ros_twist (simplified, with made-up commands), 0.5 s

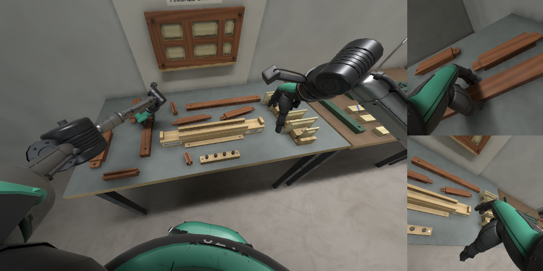R 474 -152 1020, 0 0 -100, 100 0 0, 96, tips 15 -12 123, 24 105 124, 6 106 125, -10 40 66, -21 39 60. L 602 421 782, 24 9 -97, 35 -94 0, 36, tips 15 -21 124, 25 -71 125, 7 -72 125, -10 -40 59, -21 -40 54. Base. Head 10 46. Camera 121 14 1318, 62 12 -78, 17 -99 -2

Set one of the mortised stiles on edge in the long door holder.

right_twist: {linear: {x: 0.000, y: 0.000, z: 0.000}, angular: {x: 0.00, y: 0.00, z: 0.00}}
right_gripper: {position: 0.075}
right_thumb: {thumb_x: 0.000, thumb_y: 0.028, thumb_z: 0.002}
right_index: {index_x: 0.000, index_y: -0.035, index_z: 0.002}
right_middle: {middle_x: 0.001, middle_y: -0.029, middle_z: 0.000}
right_ring: {ring_x: 0.000, ring_y: 0.000, ring_z: 0.000}
right_little: {little_x: 0.000, little_y: 0.000, little_z: 0.000}
left_twist: {linear: {x: -0.002, y: -0.001, z: 0.024}, angular: {x: 0.00, y: 0.00, z: 0.00}}
left_gripper: {position: 0.021}
left_thumb: {thumb_x: 0.000, thumb_y: 0.000, thumb_z: 0.000}
left_index: {index_x: 0.000, index_y: 0.000, index_z: 0.000}
left_middle: {middle_x: 0.000, middle_y: 0.000, middle_z: 0.000}
left_ring: {ring_x: 0.000, ring_y: -0.002, ring_z: -0.003}
left_little: {little_x: -0.001, little_y: -0.003, little_z: -0.006}
cmd_vel: {linear: {x: 0.000, y: 0.000}, angular: {z: 0.000}}
head: {pan: 0.00, tilt: 0.00}
